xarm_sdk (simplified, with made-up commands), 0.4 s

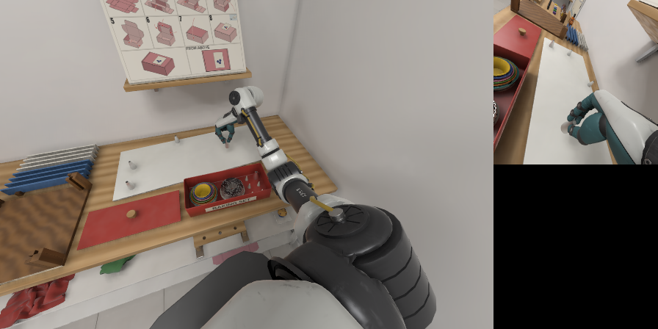R 565 -350 130, 0 0 -100, 74 68 0, 4, tips 15 36 125, 25 54 126, 7 57 125, -10 42 59, -21 41 53. Base. Camera 67 -59 608, 51 -42 -75, -63 -78 1
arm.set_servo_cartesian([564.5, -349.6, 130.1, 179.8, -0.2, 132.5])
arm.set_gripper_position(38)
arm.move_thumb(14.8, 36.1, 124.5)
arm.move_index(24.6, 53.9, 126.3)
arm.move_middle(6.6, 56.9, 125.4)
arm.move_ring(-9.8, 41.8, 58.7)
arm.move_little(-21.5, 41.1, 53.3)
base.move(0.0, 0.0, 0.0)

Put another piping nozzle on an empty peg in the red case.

arm.set_servo_cartesian([565.5, -348.9, 129.8, 179.9, -0.2, 132.5])
arm.set_gripper_position(0)
arm.move_thumb(15.5, 43.5, 122.3)
arm.move_index(23.2, 49.0, 124.7)
arm.move_middle(6.4, 54.0, 124.3)
arm.move_ring(-9.9, 41.6, 58.8)
arm.move_little(-21.1, 41.1, 53.3)
base.move(5.0, 88.6, -12.3)
